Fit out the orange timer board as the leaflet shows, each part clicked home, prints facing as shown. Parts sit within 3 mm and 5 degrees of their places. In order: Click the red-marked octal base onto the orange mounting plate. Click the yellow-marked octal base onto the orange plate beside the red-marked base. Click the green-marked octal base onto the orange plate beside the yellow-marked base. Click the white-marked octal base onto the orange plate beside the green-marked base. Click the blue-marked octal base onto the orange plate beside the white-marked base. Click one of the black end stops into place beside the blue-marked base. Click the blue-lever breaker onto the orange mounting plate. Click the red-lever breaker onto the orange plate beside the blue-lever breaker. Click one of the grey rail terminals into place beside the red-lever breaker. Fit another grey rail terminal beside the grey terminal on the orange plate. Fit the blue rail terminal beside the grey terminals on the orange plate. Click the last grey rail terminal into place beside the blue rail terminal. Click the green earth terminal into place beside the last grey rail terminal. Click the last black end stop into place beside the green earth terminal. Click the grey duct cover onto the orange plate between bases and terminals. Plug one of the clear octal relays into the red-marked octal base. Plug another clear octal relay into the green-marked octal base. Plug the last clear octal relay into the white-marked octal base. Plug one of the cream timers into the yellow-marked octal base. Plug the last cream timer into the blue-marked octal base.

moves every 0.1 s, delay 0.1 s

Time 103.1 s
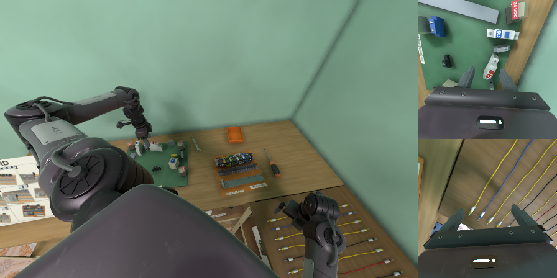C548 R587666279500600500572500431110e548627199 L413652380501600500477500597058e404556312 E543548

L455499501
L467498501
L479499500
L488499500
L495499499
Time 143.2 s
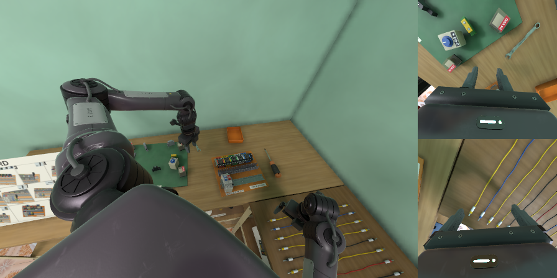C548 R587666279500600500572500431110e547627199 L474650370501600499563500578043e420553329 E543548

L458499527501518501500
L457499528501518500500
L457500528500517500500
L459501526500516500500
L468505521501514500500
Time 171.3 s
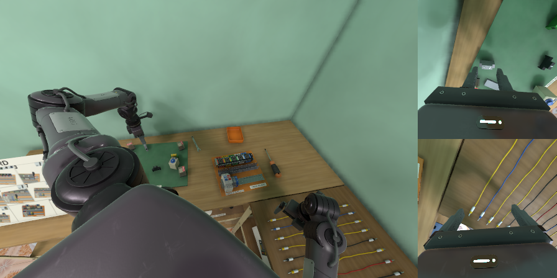C548 R587666279500600500572500431110e547627199 L407660387500600500547500412043e411554321 E543548

L500522498
L501515498
L500508498
hold
L500500499
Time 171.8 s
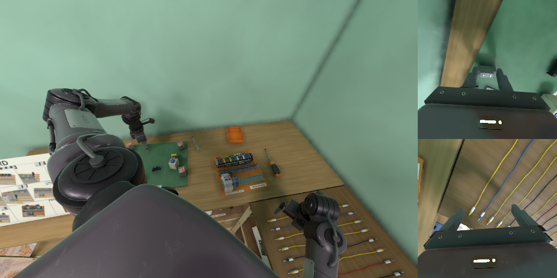C548 R587666279500600500572500431110e547627199 L407667386500600500547500412043e414555324 E543548

hold
hold
hold
L500499498500500500460
L500499498500500500460
L500499498501500500460
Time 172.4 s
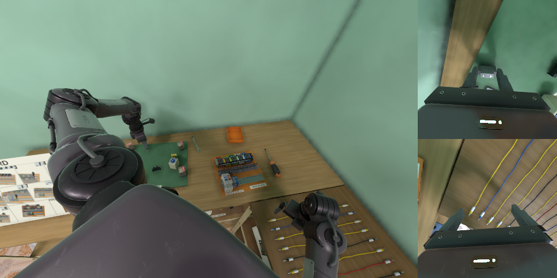C548 R587666279500600500572500431110e547627199 L407668387500600500547500412043e414555324 E543548

hold
L500499499500500500463
hold
hold
hold
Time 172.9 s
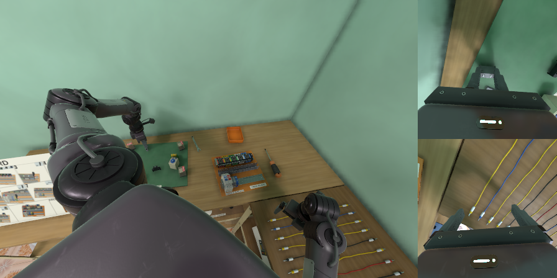C548 R587666279500600500572500431110e547627199 L407668387500600500547500412029e414555324 E543548

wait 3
L501486498
L502472498500501500500
L506460495
L515455492500502500500
L529463486500503500500
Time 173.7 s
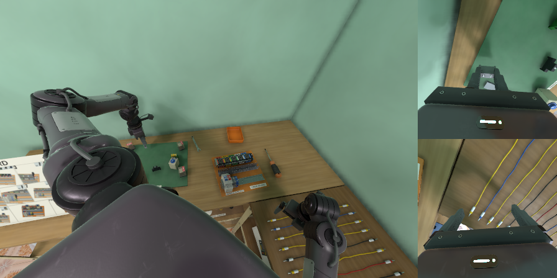C548 R588666279500600500572500431110e547627199 L410652385500600501545501411029e407553316 E543548

L541476481499503500500
Re501499501 L548489480499503500500e495503494
L551497479500503500500e498504498
L551499479500503499500e501502502
L549499477499503499500e504501506
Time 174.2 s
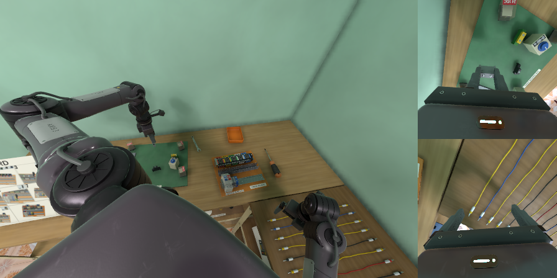C548 R587666279500600500572500431110e547627199 L435646375499600500540501408029e404553312 E543548

L550499478500503499500
L551499478500503500500
L551499478
L550499479500502500500
L550499479500503499500
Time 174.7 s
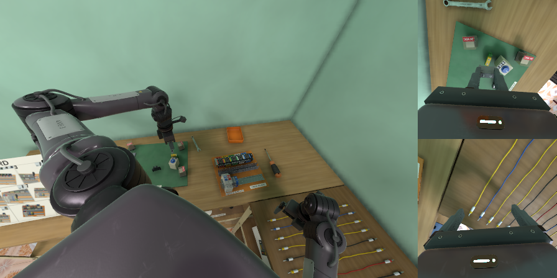C548 R587666279500600500572500431110e547627199 L460646364499600500536500407029e409553319 E543548

L550499478500503499500
L550499478500503500500
L549499478500503500500
L550499479500503500500e533499526
L550499479500503500500e538498526
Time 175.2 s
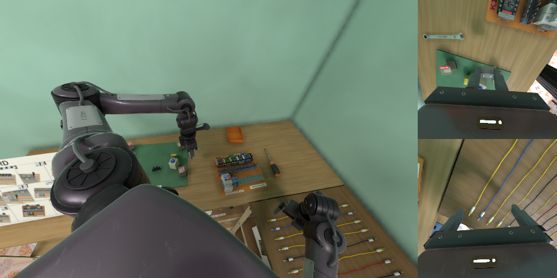C548 R587666279500600500572500431110e547627199 L490647352500600500530500405029e424554332 E543548

L550498479500503500500e540498524
L549499478500503499500e544500521
L550499478500503499500
L550499478500503500500
L549499478500503500500
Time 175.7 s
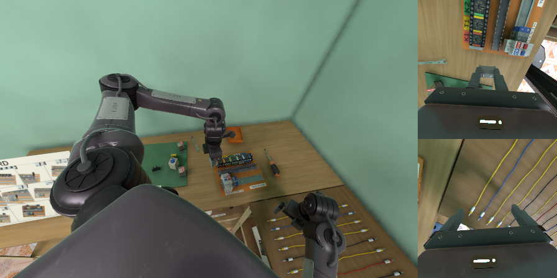C548 R587666279500600500572500431110e547627199 L517647340500600500525500403029e448554343 E543548

L550499478e554494509
L550499478500502499500e555490504
L548501480500503500500e554498500
L536517484500503500500
L522533490
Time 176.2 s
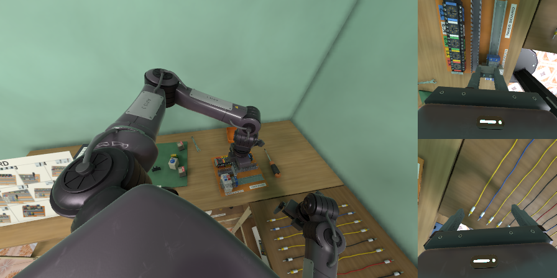C548 R587666279500600500572500431110e546627199 L541648330500600500520500402029e476554344 E543548

L509536495
L502530498
L499519499
L499510499
L499504500
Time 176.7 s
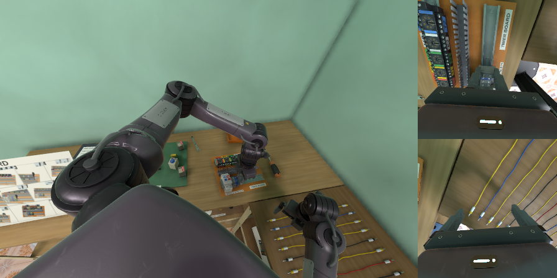C548 R587666279500600500572500431110e546627199 L545664329500600500520500402029e481561343 E543548

L499501499e501506499
hold
hold
hold
L500499499
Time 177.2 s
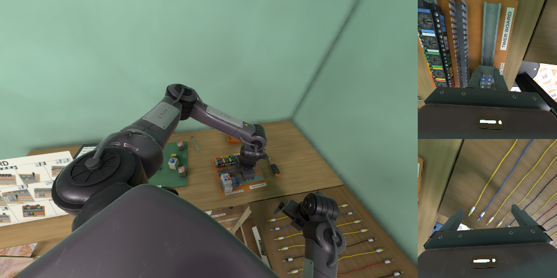C548 R587666279500600500572500431110e546627199 L545664329500600500520500402029e480562343 E543548

hold
L498500499
L495501499
L495503499
L498504499
L499504499
L500504498
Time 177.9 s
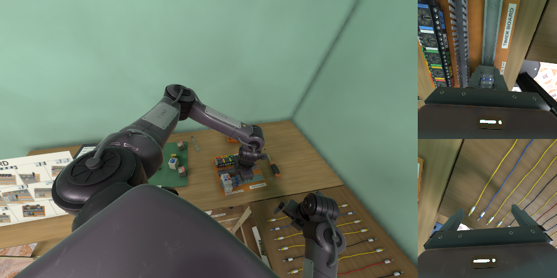C548 R587666279500600500572500431110e547627199 L543666329500600500520500402029e479563343 E543548

L500505498
L499507499
L499509499
L499513499
L498515499
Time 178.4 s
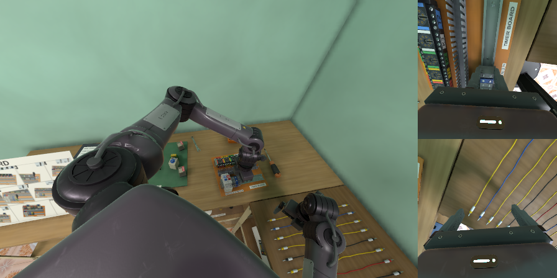C548 R587666279500600500572500431110e547627200 L544668329500600500520500402029e481564343 E543548

hold
hold
hold
L498510499
L498501499
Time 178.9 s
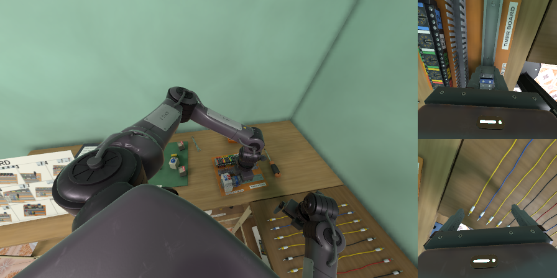C548 R587667280500600500572500431110e547627201 L544668330500600500520500402029e481564343 E543548

L498496499
L498496499
hold
hold
hold
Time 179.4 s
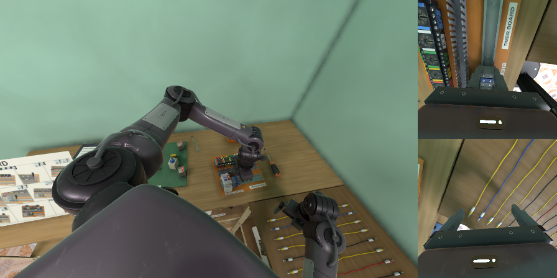C548 R587666279500600500572500431110e547627199 L543667329500600500520500402029e479564343 E543548

L500497499
L500497499
L500498499
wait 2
L500499499
hold
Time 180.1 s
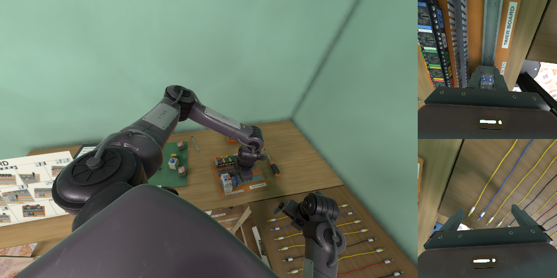C548 R587666279500600500572500431110e546627199 L543667329500600500520500402029e479563343 E543548

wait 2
L500498499
L500497499
L501496499
L501496499
L501496499
hold
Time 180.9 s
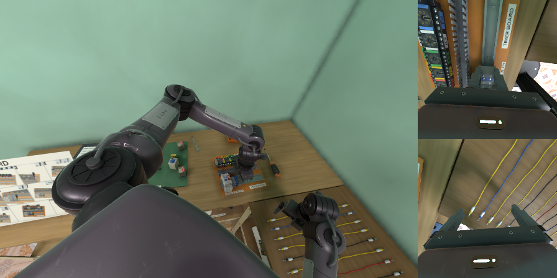C548 R587666279500600500572500431110e546627199 L543665329500600500520500402029e479563343 E543548

L500498499
hold
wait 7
L499500499
L499501498
L499503498
